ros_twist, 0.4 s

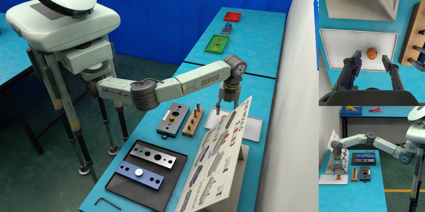R 708 347 869, 0 0 -100, -89 -46 0, 56. Base. Camera 1137 -389 1620, -59 48 -65, 66 75 -4

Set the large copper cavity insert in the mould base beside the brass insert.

twist: {linear: {x: -0.003, y: 0.001, z: -0.043}, angular: {x: 0.00, y: 0.00, z: 0.00}}
gripper: {position: 0.043}
cmd_vel: {linear: {x: 0.000, y: 0.000}, angular: {z: 0.000}}
